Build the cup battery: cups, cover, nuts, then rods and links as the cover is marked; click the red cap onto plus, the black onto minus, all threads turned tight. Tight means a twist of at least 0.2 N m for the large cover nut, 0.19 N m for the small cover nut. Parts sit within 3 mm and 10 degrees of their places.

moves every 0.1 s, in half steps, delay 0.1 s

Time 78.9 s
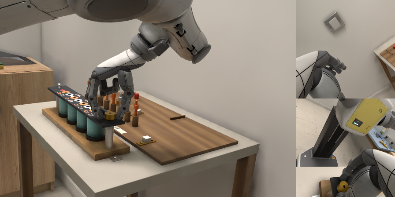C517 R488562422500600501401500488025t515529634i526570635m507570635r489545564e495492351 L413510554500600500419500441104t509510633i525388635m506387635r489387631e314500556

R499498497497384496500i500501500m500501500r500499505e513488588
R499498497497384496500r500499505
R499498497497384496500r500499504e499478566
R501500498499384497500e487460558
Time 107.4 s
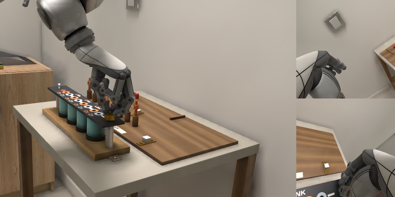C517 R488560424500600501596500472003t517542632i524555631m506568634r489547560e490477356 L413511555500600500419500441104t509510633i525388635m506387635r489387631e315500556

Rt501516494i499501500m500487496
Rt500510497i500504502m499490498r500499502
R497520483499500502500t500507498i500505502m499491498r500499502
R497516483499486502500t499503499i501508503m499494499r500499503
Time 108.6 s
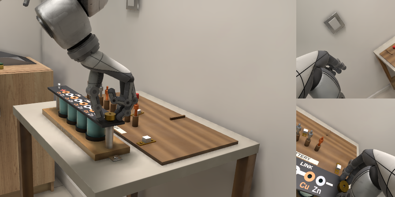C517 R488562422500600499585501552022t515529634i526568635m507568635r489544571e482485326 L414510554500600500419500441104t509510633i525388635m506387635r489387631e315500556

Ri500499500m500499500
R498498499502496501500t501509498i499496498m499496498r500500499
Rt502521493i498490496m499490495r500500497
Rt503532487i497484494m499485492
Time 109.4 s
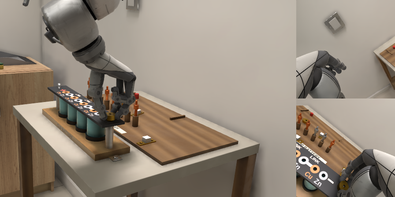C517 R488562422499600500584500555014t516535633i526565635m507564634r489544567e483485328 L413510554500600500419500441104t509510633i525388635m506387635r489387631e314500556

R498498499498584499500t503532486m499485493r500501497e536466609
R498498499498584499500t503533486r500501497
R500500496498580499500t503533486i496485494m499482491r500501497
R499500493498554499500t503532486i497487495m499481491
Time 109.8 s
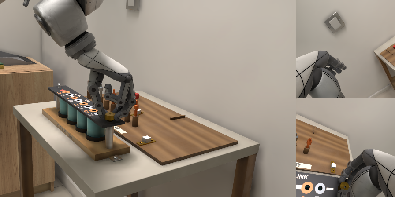C517 R488562423500600501600500501013t516535633i526562634m507568635r489545563e489479348 L413511555500600500419500441104t509510633i525388635m506387635r489387631e314500556

Rt502532486i497489495m499480490r500501498
Rt502532486i498490496
Rt502532486m498479490r500501499
Rt502525491i498492497m498484493
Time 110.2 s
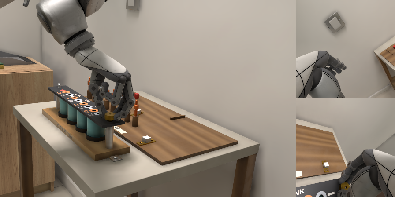C517 R488562423501600501599500485013t516535633i526561634m509568635r489546560e490479352 L413510554500600500419500441104t509510633i525388635m506387635r489387631e314500556

R498498490t500509498i499497499m499494498
Rt500499500i499500500m499500500r500499500
R497498492i500501500
R499496493t500500499m500501499
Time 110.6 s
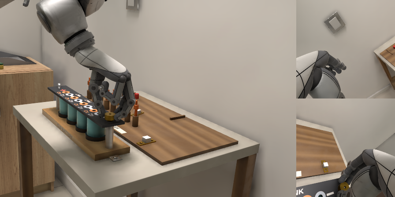C517 R488561423500600500599500484018t516532634i526564635m508569636r489545560e489479351 L413510554500600500419500441104t509510633i525388635m506387635r489387631e314500556

R498496495499500502500i499500499
R497494496t500498500i499501499m501503500
R499488497t499495500i499506499m500505500r500499504
R499478497i499507500m499503500r500499506e490488493
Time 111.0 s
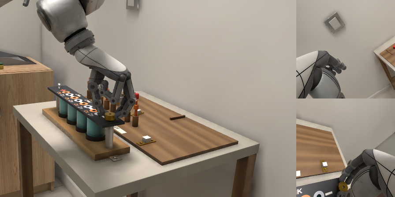C517 R488560422500600500599500484024t515530633i526568634m509572635r489545561e489478351 L413510554500600500419500441104t509510633i525388635m506387635r489387631e314500556

R499464497t500498501i499507501r500499506e487482489
R499458497i500503501m499500500r500499506
R498470499r500499505
hold
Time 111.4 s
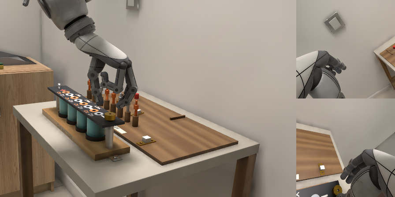C517 R488553422500600500599500484030t515528634i525574635m507574635r489543570e487475348 L413510554500600500419500441104t509510633i525388635m506387635r489387631e314500556

hold
hold
R499496521500494500500t500498500i500501500m500501500
R499494548500484500500t499495500i500505500m500505500
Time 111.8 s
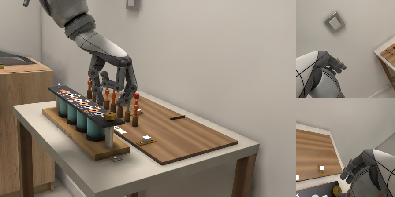C517 R488553424500600500599500485030t515528634i526574635m507574635r489543571e487475350 L413510554500600500419500441104t509510633i525388635m506387635r489387631e314500556

R500494578500476500500t499494500i500506500m500506500r500500501
R500496598500470500500
R499498608503466499500e508496579
R500498611503466499500
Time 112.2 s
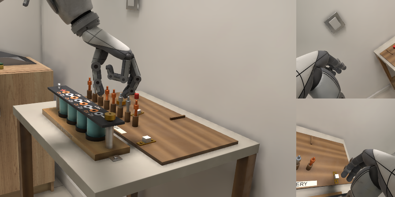C517 R488553443499600499600501505041t514522634i526580635m507580635r489543572e489474364 L413510554500600500419500441104t509510633i525388635m506387635r489387631e314500556

R500500611503466499500
R499502613502464501500
R499506613503464499500
R502508612503464499500
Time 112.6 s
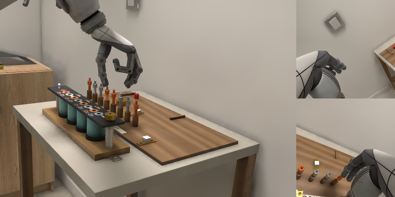C517 R488553466500600499596501529042t514522634i526580635m507580635r489543572e490476380 L413510554500600500419500441104t509510633i525388635m506387635r489387631e314500556

R502514612503464499500
R501518609504466500500e502528574
R501526609504466500500
R501532603503466499500
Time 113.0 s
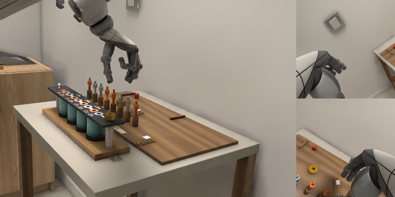C517 R488557489500600499586501551042t514522634i526580635m507580635r489543572e490481396 L413510554500600500419500441104t509510633i525388635m506387635r489387631e314500556

R500548591503466499500
R501558576504468500500
R502558547504474500500
R502548523503482499500
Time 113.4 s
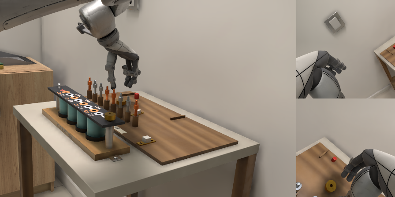C517 R487568505500600499573501569042t514522634i526580635m507580635r489543572e491492407 L413511554500600500419500441104t509510633i525388635m506387635r489387631e314500556

R500528504503490499500
hold
hold
hold
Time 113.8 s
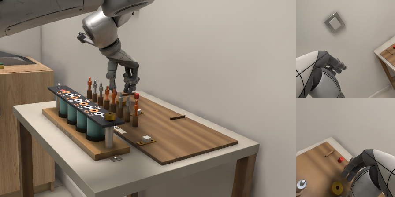C517 R487572506500600500570500572042t514522634i526580635m507580635r489543572e492494407 L413510554500600500419500441104t509510633i525388635m506387635r489387631e314500556

R501498498
hold
R500506500
R501520507
R503534508
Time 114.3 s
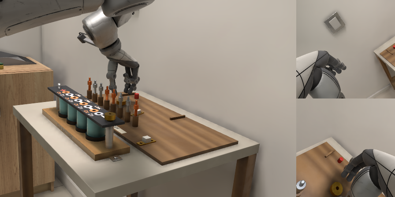C517 R488573507500600500570500572042t514522634i526580635m507580635r489543572e492495408 L413510554500600500419500441104t509510633i525388635m506387635r489387631e314500556

R500538504
R501530498
hold
hold
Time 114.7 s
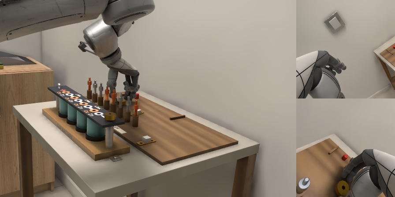C517 R488580508500600500570500572042t514522634i526580635m507580635r489543572e492499410 L413511554500600500419500441104t509510633i525388635m506387635r489387631e314500556

hold
R499498497t501506500i500497500m500497500
Rt501507500i500496500m500495500
Rt501507500i500496500m500495500
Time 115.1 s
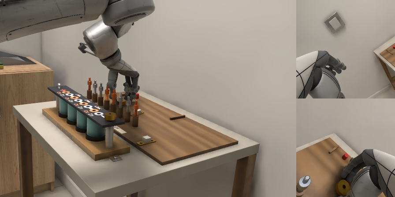C517 R488580508500600500570500572037t514525634i526578635m507578635r489543572e492499410 L413510554500600500419500441104t509510633i525388635m506387635r489387631e314500556

Rt501505500i500496500m500495500
Rt501505500i500496500m500495500
Rt501504500i500496500m500495500
Rt500499500i500496501m499500500
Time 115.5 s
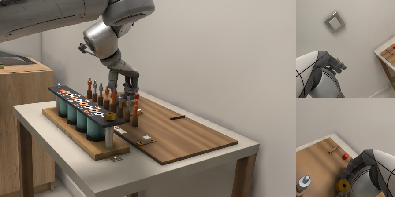C517 R488580508500600500570500572026t515530635i526573635m507573636r489543572e492499410 L413510554500600500419500441104t509510633i525388635m506387635r489387631e314500556

Rt500503499i500501500m500498499
Rt501509497i500499499m500496498r500500499
Rt502515496i499496498m500493498r500500497
Rt501516496i499493498m499492497
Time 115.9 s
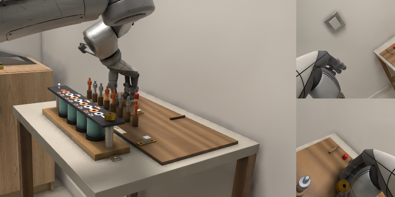C517 R488580508500600500570500572025t515532634i526573635m507573635r489543571e492499410 L413510554500600500419500441104t509510633i525388635m506387635r489387631e314500556

Rt501514496r500500497
Rt501514496m500491497r500500497
Rt501514496r500500497
Rt501514496r500500497
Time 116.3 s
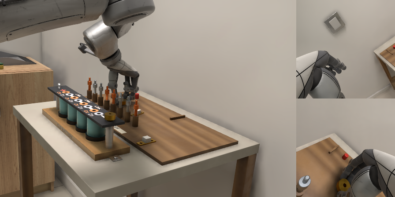C517 R488580508500600500570500572023t516533634i526572635m507572635r489543567e492499410 L413510554500600500419500441104t509510633i525388635m506387635r489387631e314500556

Rt501514496r500501497
Rt501514496r500501497
Rt501514496r500501497
Rt500513496r500501498
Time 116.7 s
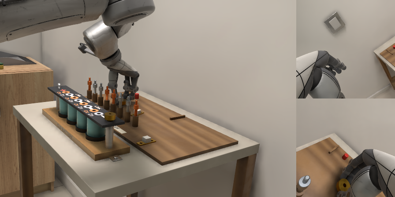C517 R488580508500600500570500572023t516533634i526572635m507573635r489544563e492499410 L413510554500600500419500441104t509510633i525388635m506387635r489387631e314500556

Rt500513496r500501498
Rt500514496r500502499
Rt500514496
Rt500514496
Rt500514496
R500496496t500514496
R500490496t500514496
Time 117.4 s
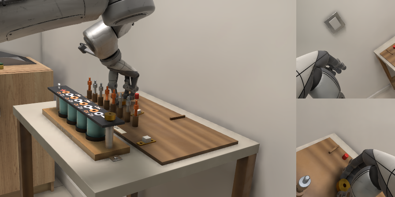C517 R488580508500600500570500572024t516532634i526572635m507572635r489547561e492499410 L413510554500600500419500441104t509510633i525388635m506387635r489387631e314500556

R499476497t500514496
R492446494500496500500t500514496
R481418489500492500500t500514496
R460406476500488500500t500514496
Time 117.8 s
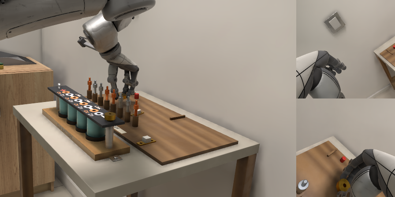C517 R487570507500600500568500573024t516532634i526572635m507572635r489547561e492494407 L413511554500600500419500441104t509510633i525388635m506387635r489387631e314500556

R438412463500486500500t500514496
R419432452500486500500t500514496e489448468
R405452448499486502500t500514496e488454474
R398474444499486502500t500514497e489464481
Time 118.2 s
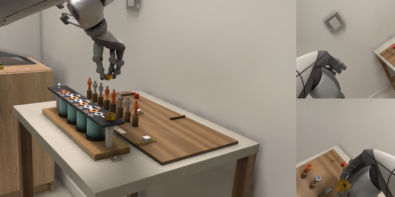C517 R471556499500600500560499580024t516532634i526572635m507572635r489547561e490483400 L413510554500600500419500441104t509510633i525388635m506387635r489387631e314500556

R397486442499486502500t500514497e491474487
R397498442499486502500t500514496e488478497
R404506445497486501500t500514496e487480505
R422510456497488501500t500514496
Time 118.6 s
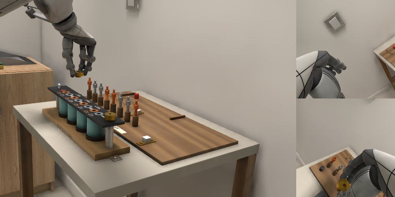C517 R451555488500600501552499585024t516532634i526572635m507572635r489547561e487477398 L413510554500600500419500441104t509510633i525388635m506387635r489387631e314500556

R443510466497492501500t500514496
R469504481t500514496
Rt500514496
Rt500514496
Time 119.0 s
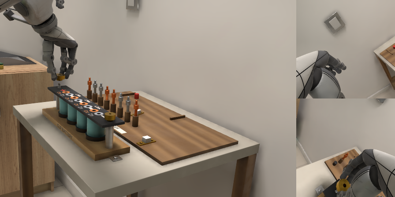C517 R444556483500600500549500587024t516532634i526572635m507572635r489547561e486475400 L413510554500600500419500441104t509510633i525388635m506387635r489387631e314500556

Rt500514496
R499500497t499514496
R500506496502500501500t499514496
R498512495t499514496
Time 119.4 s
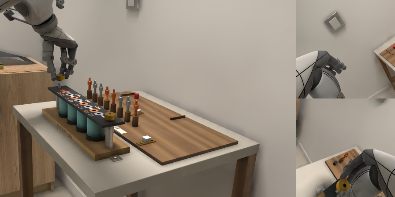C517 R444557483500600500549500587024t516532634i526572635m507572635r489547561e486476400 L413510554500600500419500441104t509510633i525388635m506387635r489387631e314500556

R498512495t499514496
R499510497t499514496
R499506497t499514496
Rt499514496
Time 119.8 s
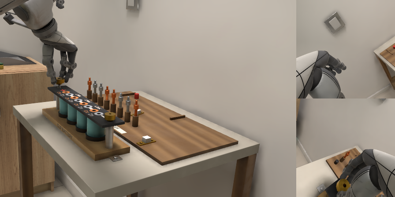C517 R444559483500600500549500587024t516532634i526572635m507572635r489547561e486477400 L413510554500600500419500441104t509510633i525388635m506387635r489387631e314500556

Rt499514496
Rt499514496
Rt499515496
R501502498t499516495i499493498m499490496
R501504498t499516495
R503506499t499516495m500490497
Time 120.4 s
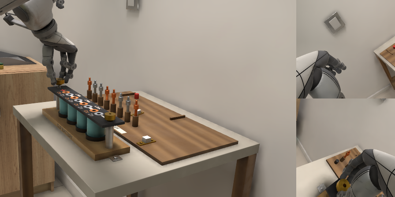C517 R444560483500600500549500587023t516532634i526571635m507572635r489547561e487478401 L413510554500600500419500441104t509510633i525388635m506387635r489387631e314500556

R503506499500504500500t499517495
R501504498500530500500t499517495i499494499m500491497
R501500498500562500500t499518495i499495499
R500500500500590500500t499518495
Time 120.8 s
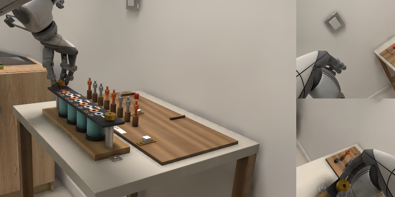C517 R444561483499600500560501580023t515532634i526571635m507571635r489547561e484477406 L413510554500600500419500441104t509510633i525388635m506387635r489387631e314500556

R501500498499604497500t499518495e439482595
R501500498499610497500t499518495
R501500498499612497500t499518495
R502500496498612499500t499518494m500492497
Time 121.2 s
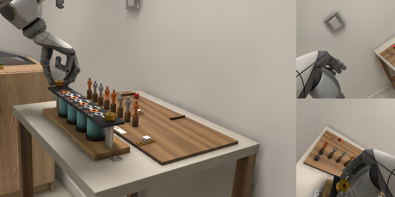C517 R444561483499600500598501520023t515531634i526570635m507571635r489547561e472475424 L413510554500600500419500441104t509510633i525388635m506387635r489387631e315500556

R502500496498612499500t499518494e458516564
R502500496498612499500t499518494e454504553
R500500496499612497500t499518495e451492543
R500500496500612500500t499518495e469504532
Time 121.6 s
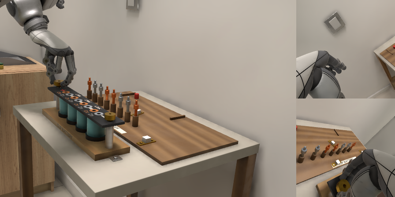C517 R444561484500600500584500445023t515531634i526570635m507571635r489547561e464476434 L413511554500600500419500441104t509510633i525388635m506387635r489387631e315500556

R500500496500612500500t499518495
R501500494500612500500t499518495
R500500496500612500500t499518495
R500498496502612501500t499518495e536532486
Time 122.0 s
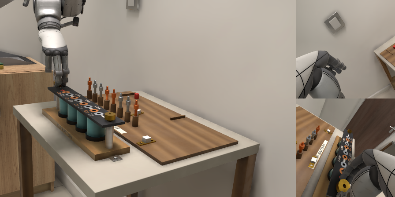C517 R444561484501600500520500402023t515531634i526570635m507571635r489547561e465481436 L413511554500600500419500441104t509510633i525388635m506387635r489387631e315500556

R500500496501612503500t499518495
R498500495501612503500t499518495
R498500495501612503500t499518495
R498498495499612502500t499518495
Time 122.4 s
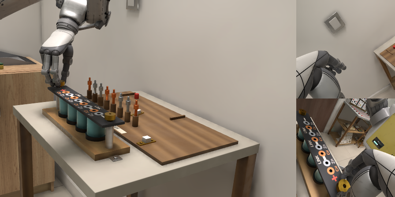C517 R444561484501600500445500416023t515531634i526570635m507571635r489547561e475484428 L413510554500600500419500441104t509510633i525388635m506387635r489387631e315500556

R497498496501612503500t499519495
R497498496502612501500t499519495
R497498496502612501500t499519495
R497498496502612501500t499519495
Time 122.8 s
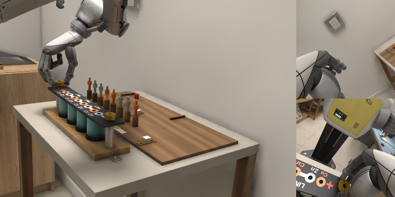C517 R444561483501600499402501480023t515531634i526570635m507571635r489547561e484482412 L413510554500600500419500441104t509510633i525388635m506387635r489387631e314500556

R497498496504612502500t499519495e518462413
R499498497504612502500t499519494
R499498497502612501500t499519494
R498498499502612501500t499518494
